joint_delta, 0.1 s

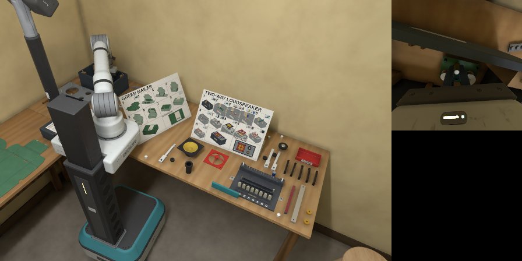R joints -36 68 63 0 49 23, 615 403 850, 0 0 -100, 23 -97 0, 12. Torso joints 599. Base. Camera -787 -756 2012, 69 24 -68, 37 -93 5

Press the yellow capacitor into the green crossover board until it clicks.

R500505496500500500488
